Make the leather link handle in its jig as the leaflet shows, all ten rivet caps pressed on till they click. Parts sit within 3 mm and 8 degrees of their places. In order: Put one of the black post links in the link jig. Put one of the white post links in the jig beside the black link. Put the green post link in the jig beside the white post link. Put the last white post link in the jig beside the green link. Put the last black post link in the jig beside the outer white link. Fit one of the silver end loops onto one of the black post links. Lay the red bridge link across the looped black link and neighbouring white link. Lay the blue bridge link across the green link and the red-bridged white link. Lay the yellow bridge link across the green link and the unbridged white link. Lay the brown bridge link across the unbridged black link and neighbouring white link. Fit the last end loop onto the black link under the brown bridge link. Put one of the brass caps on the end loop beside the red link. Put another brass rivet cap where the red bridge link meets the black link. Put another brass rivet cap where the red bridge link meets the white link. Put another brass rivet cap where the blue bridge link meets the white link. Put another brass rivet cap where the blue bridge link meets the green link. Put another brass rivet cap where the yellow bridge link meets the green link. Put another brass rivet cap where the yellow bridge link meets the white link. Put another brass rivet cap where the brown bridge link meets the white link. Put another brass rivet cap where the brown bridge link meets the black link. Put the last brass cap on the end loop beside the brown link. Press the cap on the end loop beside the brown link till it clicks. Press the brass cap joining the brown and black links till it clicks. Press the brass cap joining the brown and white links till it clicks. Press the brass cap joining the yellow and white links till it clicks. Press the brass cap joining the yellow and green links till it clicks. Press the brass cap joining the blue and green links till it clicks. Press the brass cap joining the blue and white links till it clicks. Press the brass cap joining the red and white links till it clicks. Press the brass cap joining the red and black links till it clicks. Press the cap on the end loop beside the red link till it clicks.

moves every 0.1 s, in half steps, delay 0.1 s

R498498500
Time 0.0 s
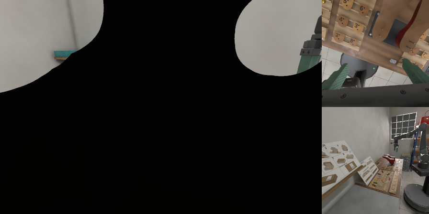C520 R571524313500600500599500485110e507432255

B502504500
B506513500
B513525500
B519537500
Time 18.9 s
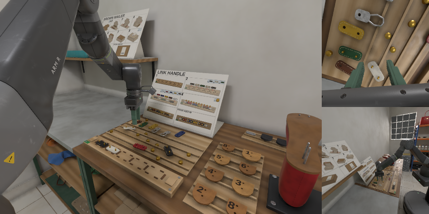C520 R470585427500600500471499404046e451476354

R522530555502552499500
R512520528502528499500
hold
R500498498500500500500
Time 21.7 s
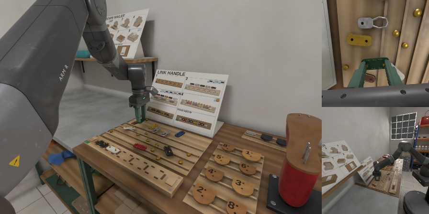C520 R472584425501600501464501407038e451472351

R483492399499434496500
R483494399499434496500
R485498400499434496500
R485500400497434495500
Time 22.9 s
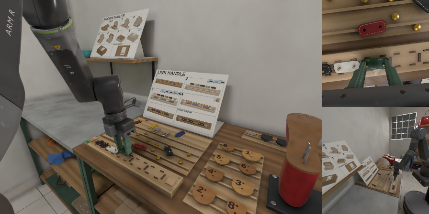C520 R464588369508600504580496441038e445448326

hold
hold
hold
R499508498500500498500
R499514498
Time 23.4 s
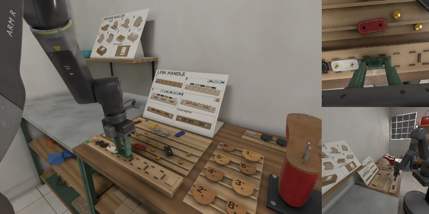C520 R464589369508600504581496441038e445448326

R499510498
R499504498500500502500
R499504498496500509500
R500504498494500517500
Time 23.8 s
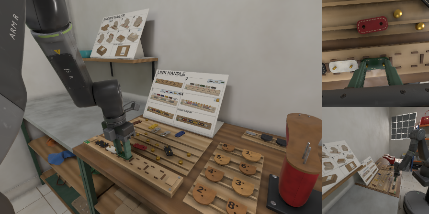C520 R463591369508600504581495442038e444450328

R502504500495500513500
hold
hold
hold
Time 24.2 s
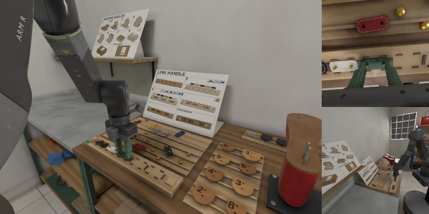C520 R463591369500600500581500442038e447450329

R499500498500500500510
R499500498500500500508
hold
R500500498
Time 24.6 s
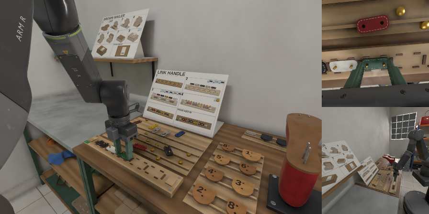C520 R463592369500600500581500442048e447450329

hold
hold
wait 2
R500474498
R499452506500498500500
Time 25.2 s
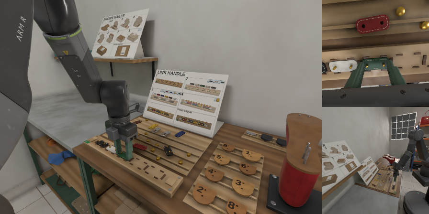C520 R463591369500600500581500442046e447450328

R497456538498488501500
R495478573495474505500
R494492593492464508500
R494494595491456510500
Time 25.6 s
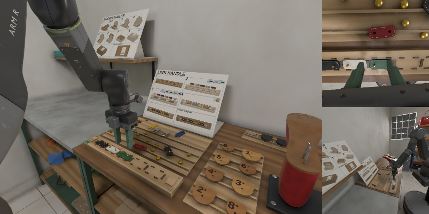C520 R463584377499600498586500450046e447449328

R494494595491454512500
R494496593491452512500
R494500593493452513500
R492502593494454515500
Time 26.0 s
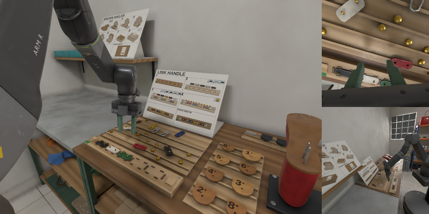C520 R461583398493599489598505481046e449460340

R492504593494454515500
R495506591496456516500
R496510577499462514500
R497514557499472512500
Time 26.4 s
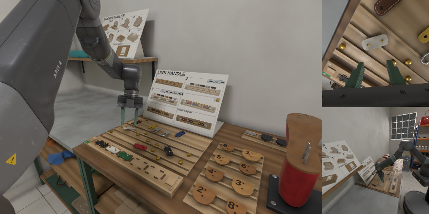C520 R459585420486597480597517518046e450479356

R497508528499484506500
R500502508
R500498500502500500500
hold
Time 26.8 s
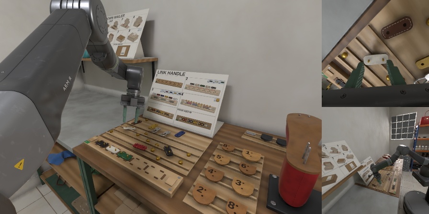C520 R458586426485596478594521527046e450484359

hold
hold
R498512493
R494526490
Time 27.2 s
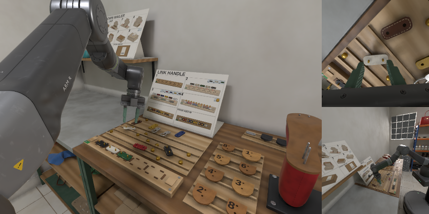C520 R459587426484596478594521527046e450484359

R494530490
R496522493
R497510495
hold
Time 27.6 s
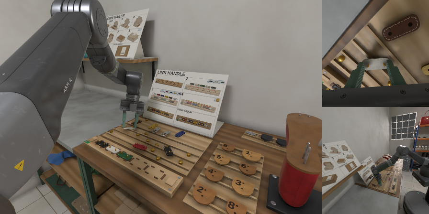C520 R457592424484596478594521527046e449486360

hold
R500498498500498502484
hold
R502498499500500500500
R500498498
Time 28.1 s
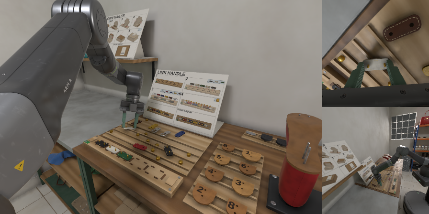C520 R457592424484596478593522528038e450486360

hold
hold
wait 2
R505474503
R510452502500502498500
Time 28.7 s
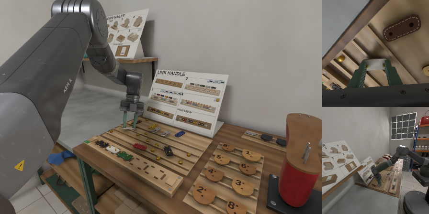C520 R457592424484596478594522528038e449486360

R516454467501510494500
R522470427502520490500
R525480405505530487500
R526488401506536483500
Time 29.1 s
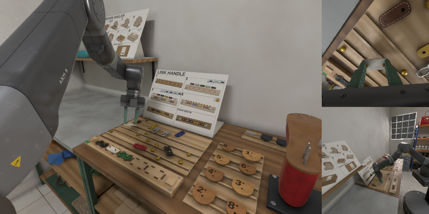C520 R461584418486597480596518521038e451476354

R526494401506538483500
R525496403506538483500
R526498401508540485500
R526500401508540485500
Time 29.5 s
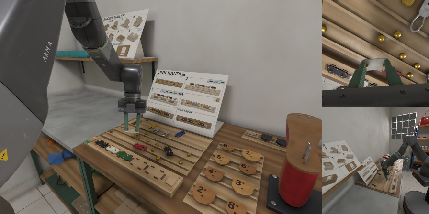C520 R466583397493599488600506494038e451460340

R528502402510540486500
R525504403510538486500
R525504403511538488500
R525508405513538491500
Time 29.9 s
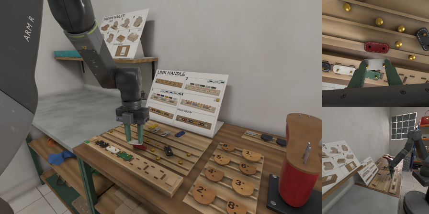C520 R473584374502600497592497462038e452448326

R521520421510534492500
R516528444508526494500
R507520471503514495500
hold
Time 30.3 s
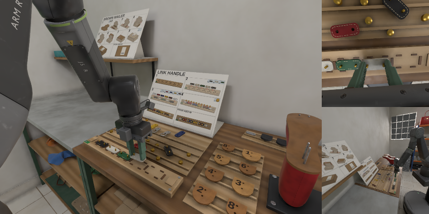C520 R478588359508600503581496442038e454446323

hold
hold
hold
R500508498
R500516498500502502500
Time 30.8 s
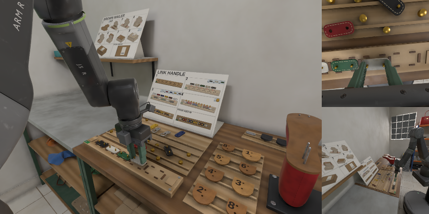C520 R477588359508600503581495441038e453446323

R499512498
R496504499
R499502498498500508500
R500504498494500517500
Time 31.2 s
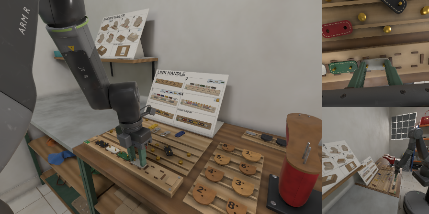C520 R477591359507600503580496441038e454448326

R500504498495500513500
hold
hold
R500500498500500500510
